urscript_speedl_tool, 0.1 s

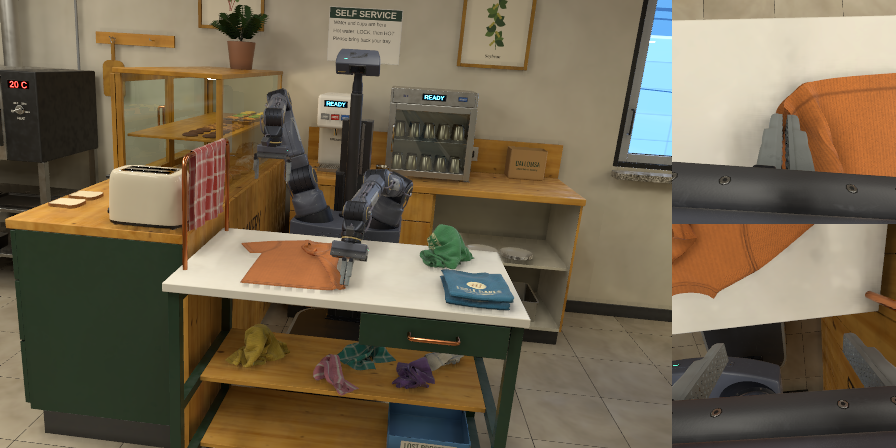R -216 439 2207, 0 100 0, -99 0 14, 110. L 66 655 1710, -11 89 -45, -97 -1 24, 3. Base. Camera 1452, 2 27 96, 100 -6 0

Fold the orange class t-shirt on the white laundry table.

speedl(in_tool([0.000, 0.000, 0.000, 0.00, 0.00, 0.00]), a=5) # right
rq_move(0) # right
speedl(in_tool([0.037, 0.031, -0.042, 0.00, 0.05, 0.06]), a=5) # left
rq_move(245) # left
set_base([0.000, 0.000, 0.00])
